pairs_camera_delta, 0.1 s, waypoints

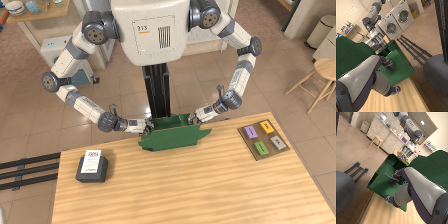R -123 99 1004, 29 51 81, 94 -33 -13, 42, tips 15 19 124, 24 76 125, 6 75 125, -10 40 66, -22 39 60. L 162 49 1014, -15 58 80, 98 -3 20, 60, tips 15 -10 125, 24 -86 125, 6 -84 125, -10 -41 66, -21 -39 60. Base. Camera 1762, -4 -56 -82

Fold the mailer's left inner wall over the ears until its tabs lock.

R: position x=-3 y=+6 z=+9 rotation rx=+0.5 ry=-1.5 rz=+1.0 grip=-5 thumb thumb_x=-1 thumb_y=+2 thumb_z=+0 index index_x=+0 index_y=+1 index_z=+0 middle middle_x=+0 middle_y=-5 middle_z=+1 ring ring_x=+0 ring_y=+0 ring_z=+0 little little_x=+0 little_y=+1 little_z=+0 | L: position x=+2 y=+4 z=+7 rotation rx=+0.6 ry=+2.7 rz=-1.9 grip=-1 thumb thumb_x=+0 thumb_y=+0 thumb_z=+0 index index_x=-1 index_y=+2 index_z=+0 middle middle_x=+1 middle_y=+0 middle_z=+0 ring ring_x=+0 ring_y=+0 ring_z=+0 little little_x=-1 little_y=+0 little_z=-1 | base forward=+0 left=+0 turn_left=+0.0
